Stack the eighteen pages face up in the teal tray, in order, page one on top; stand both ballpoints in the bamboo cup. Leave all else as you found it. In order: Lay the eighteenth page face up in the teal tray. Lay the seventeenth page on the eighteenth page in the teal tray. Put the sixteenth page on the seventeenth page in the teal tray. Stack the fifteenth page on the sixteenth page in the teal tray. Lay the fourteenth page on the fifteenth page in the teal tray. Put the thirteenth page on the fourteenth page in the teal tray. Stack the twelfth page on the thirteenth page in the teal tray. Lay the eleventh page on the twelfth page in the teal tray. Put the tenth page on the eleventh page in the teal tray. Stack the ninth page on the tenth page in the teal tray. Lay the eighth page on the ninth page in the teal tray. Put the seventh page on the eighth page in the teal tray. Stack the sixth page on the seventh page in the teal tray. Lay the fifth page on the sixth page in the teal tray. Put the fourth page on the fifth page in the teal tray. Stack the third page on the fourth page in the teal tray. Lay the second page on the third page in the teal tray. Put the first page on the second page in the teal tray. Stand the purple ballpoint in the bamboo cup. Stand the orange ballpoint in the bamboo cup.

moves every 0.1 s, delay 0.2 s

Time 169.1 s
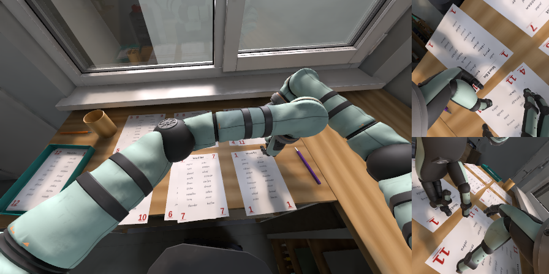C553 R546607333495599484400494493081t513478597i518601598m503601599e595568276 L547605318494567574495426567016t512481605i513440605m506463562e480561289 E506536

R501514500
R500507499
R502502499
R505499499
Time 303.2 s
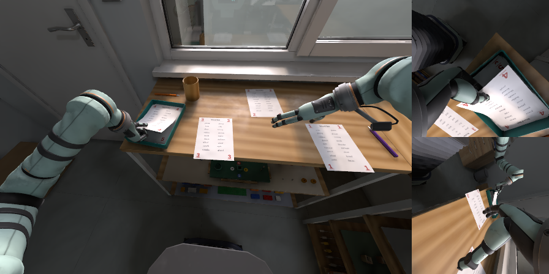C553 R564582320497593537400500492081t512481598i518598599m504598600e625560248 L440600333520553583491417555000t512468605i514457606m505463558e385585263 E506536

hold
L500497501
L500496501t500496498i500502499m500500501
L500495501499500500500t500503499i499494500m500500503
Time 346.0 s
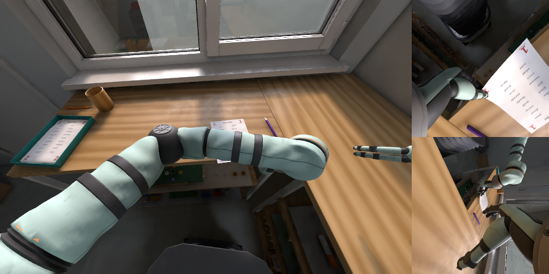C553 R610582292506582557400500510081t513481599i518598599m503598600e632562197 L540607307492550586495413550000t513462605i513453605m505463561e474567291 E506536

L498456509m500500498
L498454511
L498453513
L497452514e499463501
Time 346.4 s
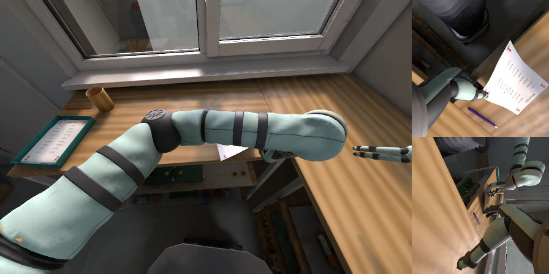C553 R610583292506582557400500510081t513481599i518598599m503598600e632562197 L540591310492550586495413550000t513462605i513453605m505463558e474556294 E506536

L497452514e500464499
L497453514
L497454513e502468495
L497456511e502467493
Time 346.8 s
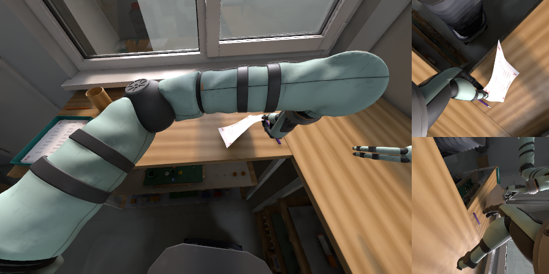C553 R610583292506582557400500510081t513481599i518598599m503598600e632562197 L539571317492550586495414550000t513462605i513453605m505463558e473540295 E506536

L498460508
L498472504
L498485502
L498493501
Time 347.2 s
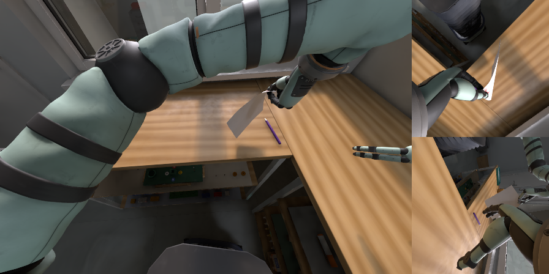C553 R610583292506582557400500510081t513481599i518598599m503598600e632562197 L539552322491550586495414550000t513462605i513453605m505463558e474526292 E506536

hold
hold
hold
hold
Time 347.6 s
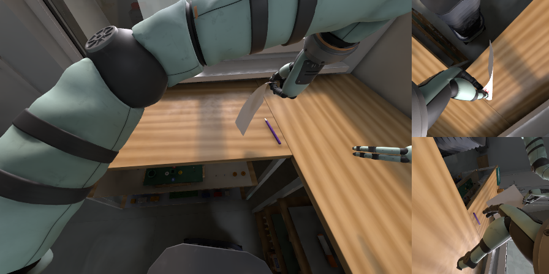C553 R610583292506582557400500510081t513481599i518598599m503598600e632562197 L538549323491550586495414550000t513462605i513453605m505463558e474524291 E506536

hold
hold
hold
hold
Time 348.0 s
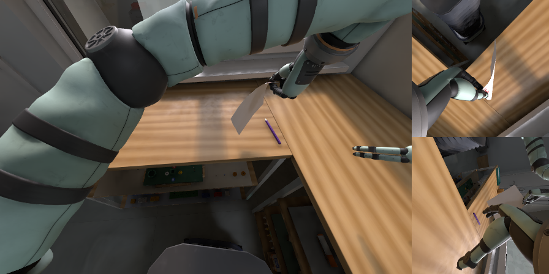C553 R610583292506582557400500510081t513481599i518598599m503598600e632562197 L538549323491550586495413550000t513462605i513453605m505463558e474524291 E506536

hold
hold
B500506504
B501517511
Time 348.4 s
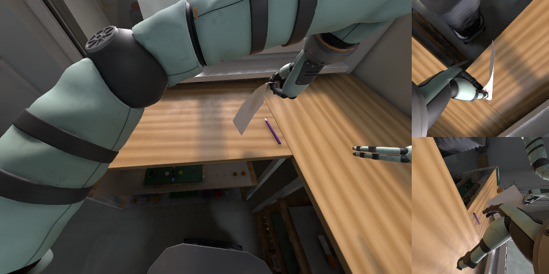C553 R610583292506582557400500510081t513481599i518598599m503598600e632562197 L538549323491550586495413550000t513462605i513453605m505463558e474524291 E506536

B501528518
B501539525
B501548532
B501555537
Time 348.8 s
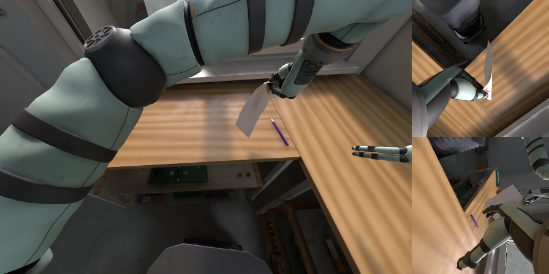C553 R609583293505582557400500510081t513481599i518598599m503598600e630562198 L537549323491550586496413550000t513462605i513453605m505463558e471524292 E506536

B501560540
B501563541
B501564542
B500563541
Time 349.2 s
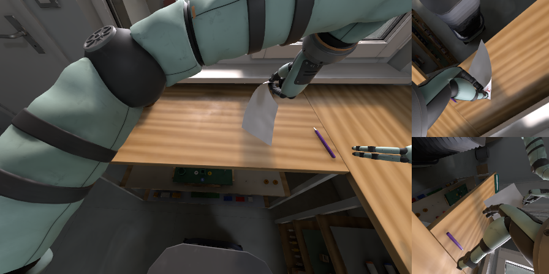C553 R609583292506582557400500510081t513481599i518598599m503598600e631562197 L538549323491550586495413550000t513462605i513453605m505463558e473524291 E506536

B500558538
B501552535
B501544530
B501534523
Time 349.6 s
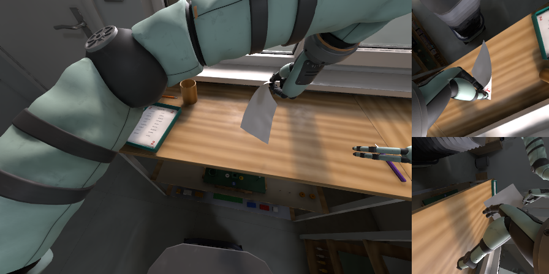C553 R610582292506582557400501510081t513481599i518598599m503598600e633562196 L539549323492550586495413550000t513462605i513453605m505463558e475524290 E506536

B501523515
B501512508
hold
hold
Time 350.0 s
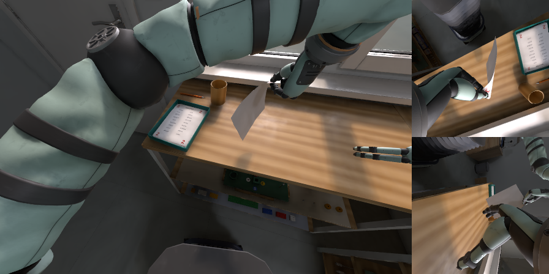C553 R611582292506582557401501510081t513481599i518598599m503598600e633562196 L539549323492550586495413550000t513462605i513453605m505463558e476524291 E506536

hold
hold
hold
hold
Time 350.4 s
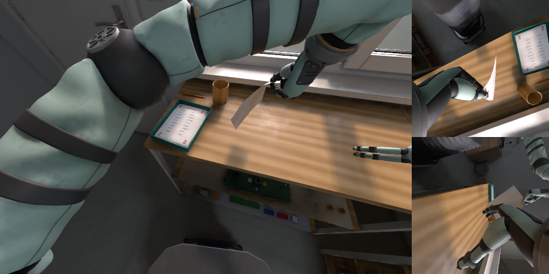C553 R610583292506582557400500510081t513481599i518598599m503598600e631562197 L539549323491550586496413550000t513462605i513453605m505463558e474524291 E506536

hold
hold
hold
hold
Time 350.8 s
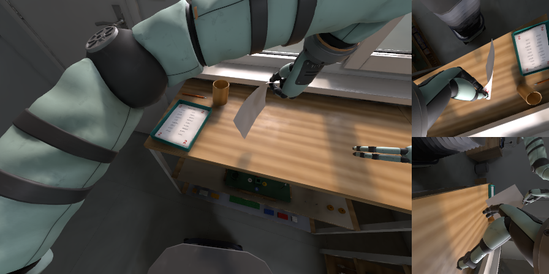C553 R610583292506582557400500510081t513481599i518598599m503598600e632562197 L538549323491550586495413550000t513462605i513453605m505463558e475524291 E506536

L477498509500506500500
L456499519500512500500
L448500524500514500500
L449499524500514500500
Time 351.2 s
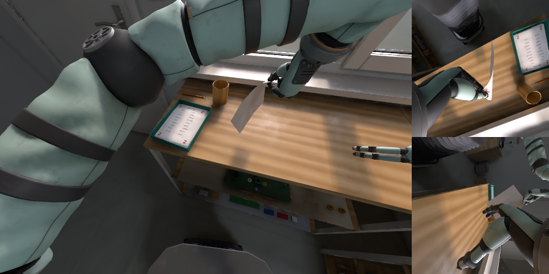C553 R610583292506582557400500510081t513481599i518598599m503598600e631562197 L535548325495550587497413550000t513462605i513453605m505463557e469525294 E506536

L450498523500513500500
L451498522500513500500e455525507
L451499523500514500500e459528504
L450499524500513501500e462526500
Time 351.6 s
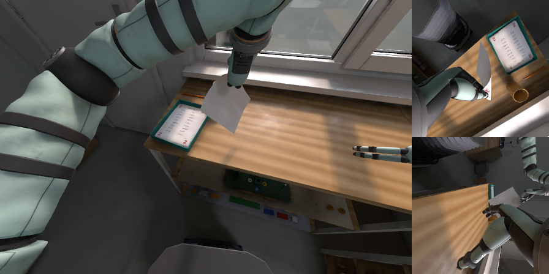C553 R610583292506582557400500510081t513481599i518598599m503598600e632562197 L514549335514550586507413549000t513462605i513453605m505463557e446532301 E506536

L452499523500512501500
L455498520500511500500
L461499517500507500500
L468499514501504500500
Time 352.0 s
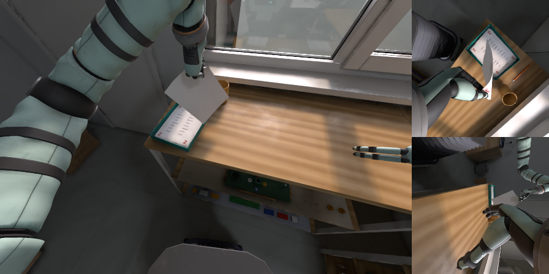C553 R610583292506582557400500510081t513481599i518598599m503598600e632562197 L493549346531550581518413547000t513462605i514453605m505463557e429543301 E506536

L475502509
L480508503
L486516494500500501500
L492522484e488521495
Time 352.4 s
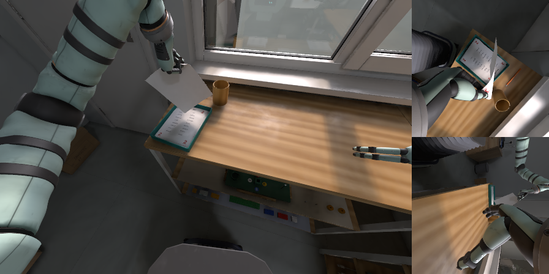C553 R610583292506582557400500510081t513481599i518598599m503598600e632562197 L479550352538550578521413545000t512462605i514453605m505463557e419548299 E506536

L495526475e486524493
L497529469
L499531466
L500535465
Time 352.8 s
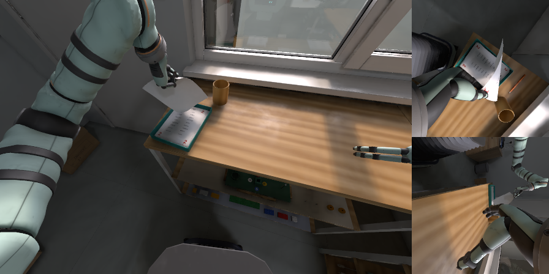C553 R610583292506582557400500510081t513481599i518598599m503598600e632562197 L475559346537550578522413545000t512462605i514453605m505463557e413556296 E506536

L501539468498500500500
L502541473e496532488
L502542479498500500500e500536487
L501541484498500501500e501536486
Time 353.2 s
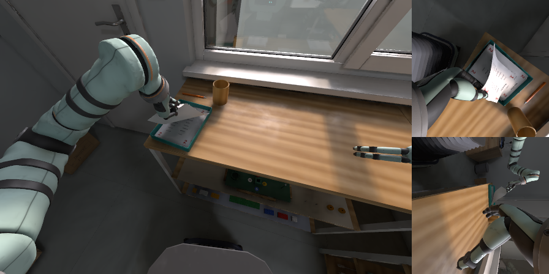C553 R610583292506582557400500510081t513481599i518598599m503598600e632562197 L475575332537550578522413545000t512462605i514453605m505463557e406566291 E506536

L501538489
L501532492499500500500
L500521494499500500500
L500510497
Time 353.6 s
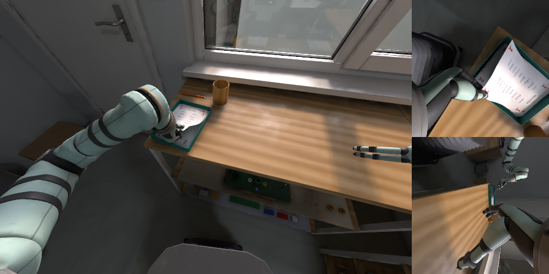C553 R610583292506582557400500510081t513481599i518598599m503598600e632562197 L476594325537552577522414547000t512462605i514453605m505463557e406581285 E506536

L499503498
L499500499
hold
hold
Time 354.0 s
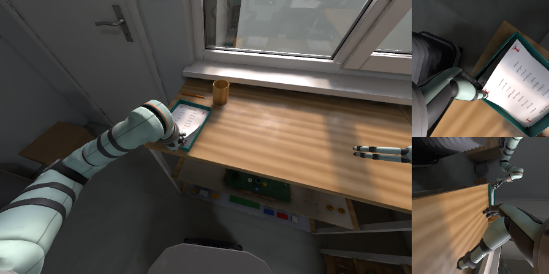C553 R610583292506582557400500510081t513481599i518598599m503598600e632562197 L477600324537553577522415548000t512462605i514453605m505463557e406587282 E506536

L500496500
L500495500t500500499i500502499m500500501
L500495501499500501500t500508500i499496500m500500502
L500495500t500514500i499492500m500499503
L498495495t500513500i499491500m500500502
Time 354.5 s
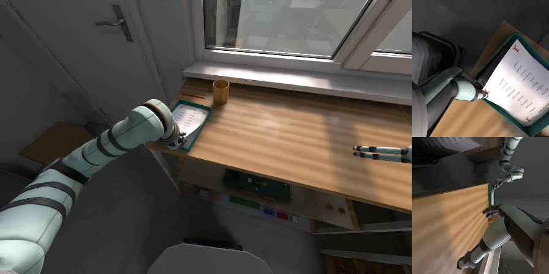C553 R610583292506582557400500510081t513481599i518598599m503598600e632562197 L477600324537553577523415547000t512463605i514454605m505463558e406586282 E506536

L495495490m500500502
L494496489i500497500
L495494489m500500501
L496486492m500500501e497491503
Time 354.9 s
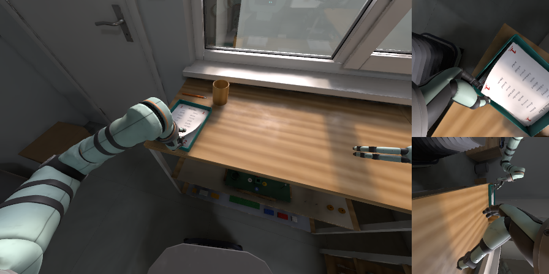C553 R610583292506582557400500510081t513481599i518598599m503598600e632562197 L476598322536554576523416548009t512476605i513445605m506463561e405583283 E506536

L498477496
L499471498m500501501
L499468498
L499468499
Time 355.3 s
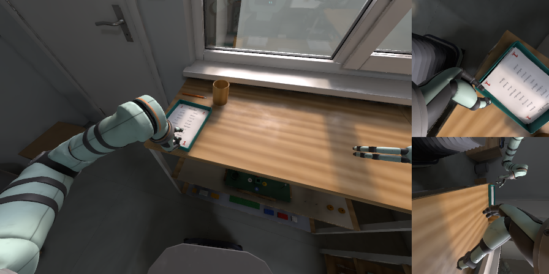C553 R610583292506582557400500510081t513481599i518598599m503598600e632562197 L475592319536553576523415548011t512477605i513445605m506463562e403578285 E506536

L499471499
L499479499
L499488500
L499494500
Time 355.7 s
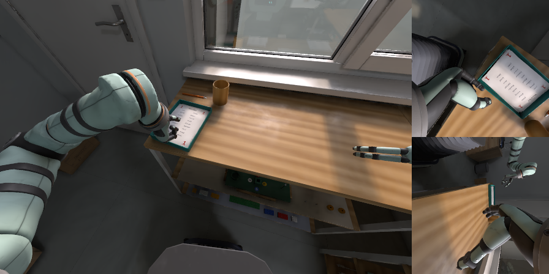C553 R610583292506582557400500510081t513481599i518598599m503598600e632562197 L475579319536554576523416548010t512477605i513445605m506464563e402564289 E506536

hold
hold
B501499500
B506494500
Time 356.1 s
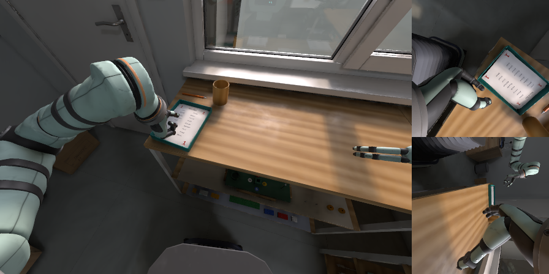C553 R610583292506582557400500510081t513481599i518598599m503598600e632562197 L475577319536554576523416548010t512477605i513445605m506464563e402562290 E506536

B516486500
B527476500
B535468500
B540463501
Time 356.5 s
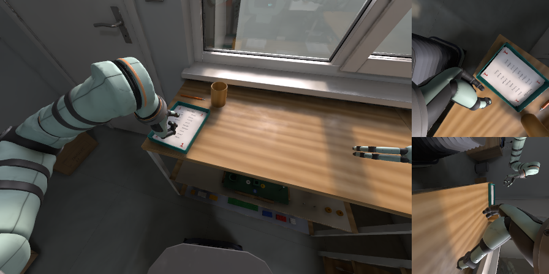C553 R611582293506582557401501510081t513481599i518598599m503598600e632563198 L475577320537553576523415548010t512477605i513445605m506464563e402562290 E506536

B541462501
B539463500
B534468500
B526477500
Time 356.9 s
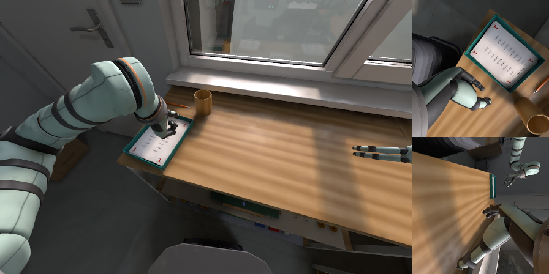C553 R610583292506582557400500510081t513481599i518598599m503598600e629562195 L475577319536554576523416549010t512477605i513445605m506464563e399562287 E506536

B515486500
hold
hold
hold
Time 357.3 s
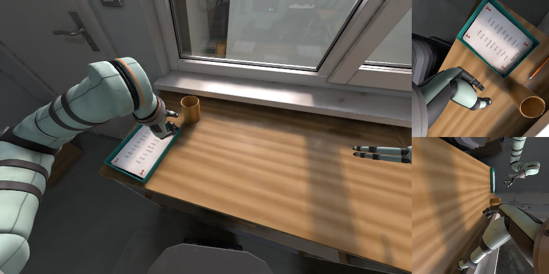C553 R609583292506582557400500510081t513481599i518598599m503598600e631562195 L474577318536554576524416549010t512477605i513445605m506464563e400561288 E506536

hold
hold
hold
hold
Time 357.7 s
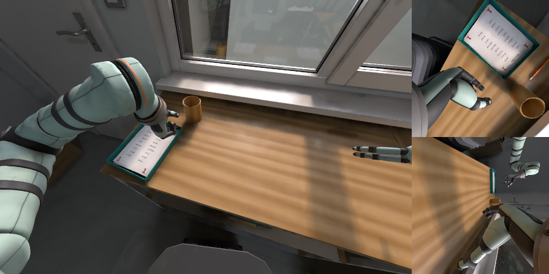C553 R610583292506582557400500510081t513481599i518598599m503598600e632562197 L475577319536554576523416548010t512477605i513445605m506464563e402562290 E506536

hold
hold
Rt500501500i499498501m500490502
Rt500504502i497495503m500461496
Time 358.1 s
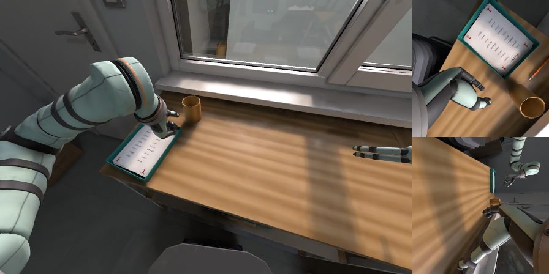C553 R610583292506582557400500510081t513481599i518598599m503598600e632562197 L475577319536554576523416548010t512477605i513445605m506464563e402562290 E506536

Rt500508504i496493504m501445478
Ri496493504m502452466
Rt500506503m502474470
Rt500502501
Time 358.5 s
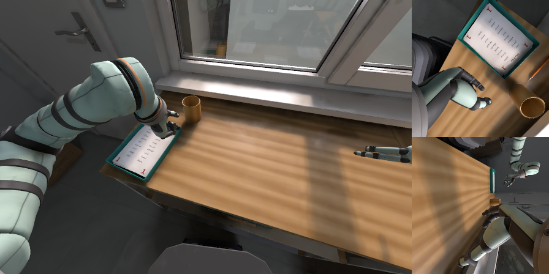C553 R610583292506582557400500510074t513486601i515593602m503552590e632562197 L475577319536554576523416548010t512477605i513445605m506464563e402562290 E506536

Rm500498494
Rm500499495
R502499496t500508501i500496501
R508501487499501500500t500512498i500491499
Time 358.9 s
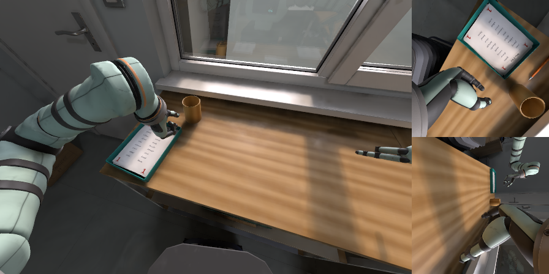C553 R610583292506582557400500510061t513489603i513588604m505537566e632562197 L475577319536554576523416548010t512477605i513445605m506464563e402562290 E506536

R514503480497501501500t500515492i500488493
R515503477497501501500t500514487i500490490m500500499
R515503477497501500500t500510489i500490487
R515503477497501500500t500511493i500490492
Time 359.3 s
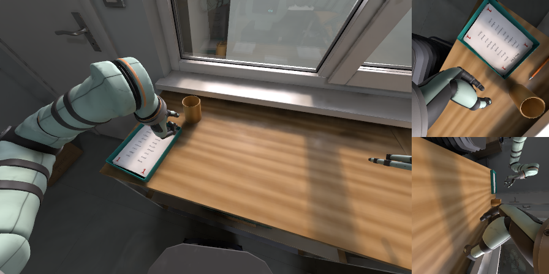C553 R615584286506583555401500511040t513503600i513575602m505536563e631564193 L475577319536554576523416548010t512477605i513445605m506464563e402562290 E506536

R514503477497501500500t500509497i500490495
R514503477497501500500i501491499
R515503477497501500500i501495500
R515503477497501500500i501495500
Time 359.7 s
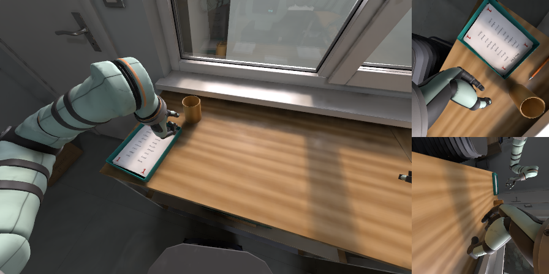C553 R622587276506586551401500512022t513516591i513564591m505537562e629566185 L475577319536554576523416548010t512477605i513445605m506464563e402562290 E506536

R514503478497500500500
R514503478497501500500t501501500i500498500
R515503477497501500500t501502500
R515503477497501500500i500497499
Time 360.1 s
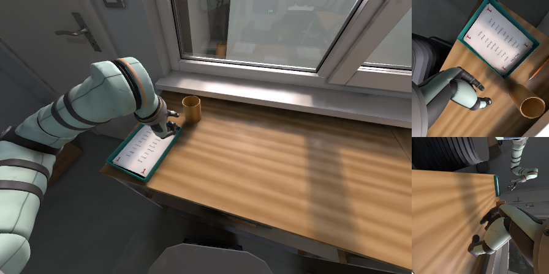C553 R629589266506588548401500514017t513518590i514558591m505537562e627566179 L475577319536554576523416548010t512477605i513445605m506464563e402562290 E506536

R514504477497501500500t500501500i499500500
R514504478497501500500t500501500i500501500
R514503478497501500500t500501500
R514503478497501500500
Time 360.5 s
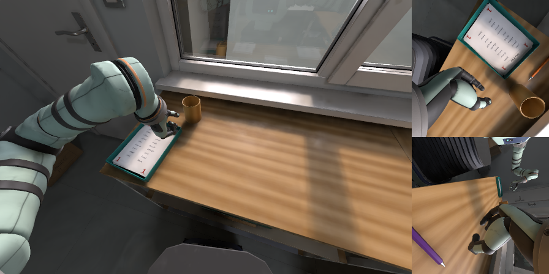C553 R636591256507590544401500515014t514520590i514557591m505537562e624565174 L475577319536554576523416548010t512477605i513445605m506464563e402562290 E506536

R513505480
R511507484498501500500
R509509487
R507510489498500500500
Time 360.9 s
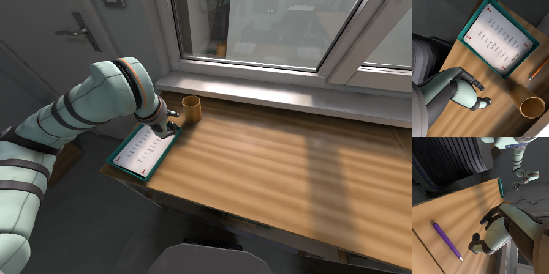C553 R642594247507591541401500517014t514521590i514558591m505537562e623564170 L475577319536554576523416548010t512477605i513445605m506464563e402562290 E506536

R506512492
R504514497
R502516500
R501517502
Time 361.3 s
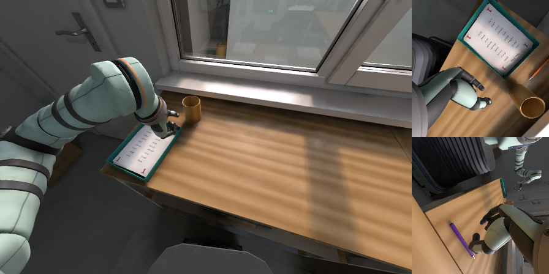C553 R646600243506592539401500517014t514521590i514558591m505537562e622565169 L475577319536554576523416548010t512477605i513445605m506464563e402562290 E506536

R500514502499501500500
R499506500
R499500499
hold
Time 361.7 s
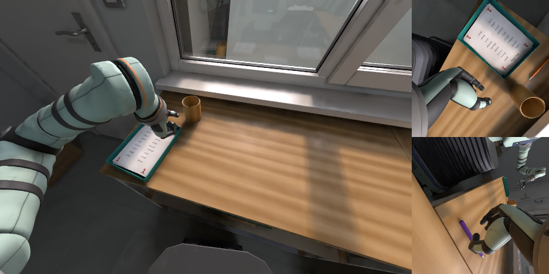C553 R646607244506592538402499517014t514521590i514558591m505537562e621570171 L475577319536554576523416548010t512477605i513445605m506464563e402562290 E506536

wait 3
R500498500
hold
hold
R500507499501496499500
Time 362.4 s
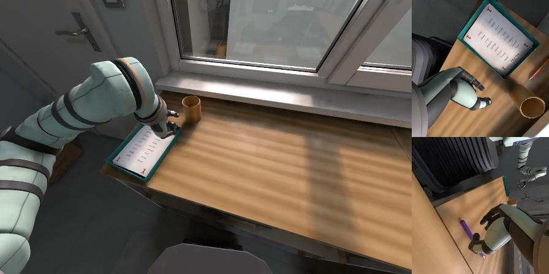C553 R646607244507592538402500518014t514521590i514558591m505537562e621570171 L475577319536554576523416548010t512477605i513445605m506464563e402562290 E506536

R501515500501494499500
R501515501500496500500
R500511501
R499506500
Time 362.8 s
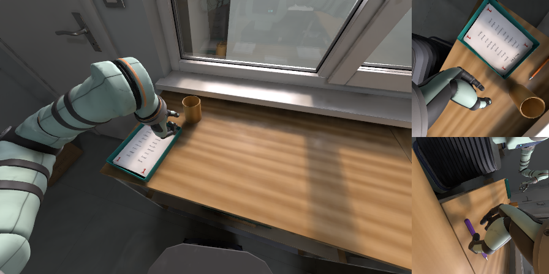C553 R647611245505592539401500513014t514521590i514558591m505537562e622572172 L475577319536554576523416548010t512477605i513445605m506464563e402562290 E506536

R499503500
hold
hold
Rt500503500i500498500
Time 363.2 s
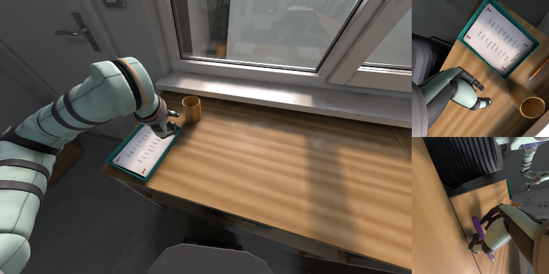C553 R647615245505592539401500511014t514521590i514558591m505537562e622574174 L475577319536554576523416548010t512477605i513445605m506464563e402562290 E506536

Rt500505500i500496500
hold
Ri500496501
Ri500496501
Ri500496501
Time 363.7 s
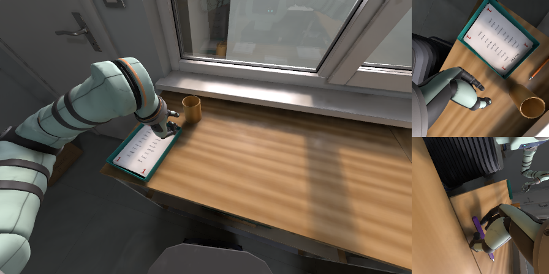C553 R647615245505592539401500511009t514524590i514556591m505536562e622574174 L475577319536554576523416548010t512477605i513445605m506464563e402562290 E506536

Rt501502500i501495500
Ri501495500
Rt500503500i500495500
Ri500496500
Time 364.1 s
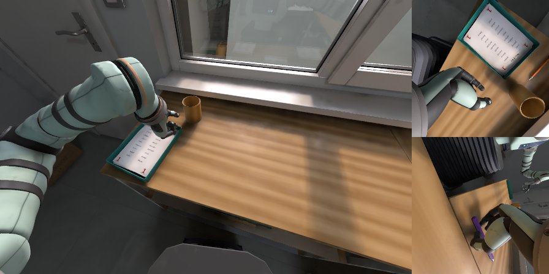C553 R647615245505592539401500511005t514526590i515552591m505536562e622574174 L475577319536554576523416548010t512477605i513445605m506464563e402562290 E506536

Rt500503500i500498501
Rt500500499i500499499
Rt501502498i501497498m500500498
R500496499m500500497
R500491499t501503499i501496499
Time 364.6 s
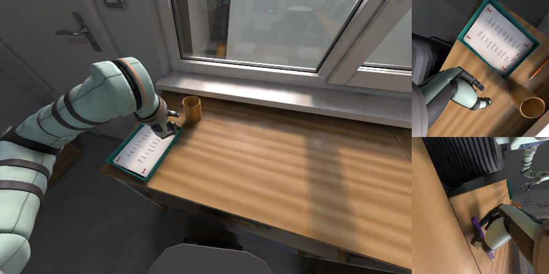C553 R647615245505592539401500511002t514528590i515548591m505536562e622574174 L475577319536554576523416548010t512477605i513445605m506464563e402562290 E506536

R499483499t500504499m500500497
R498477499t500503499
R498476499i500498499m500500497
R499477500
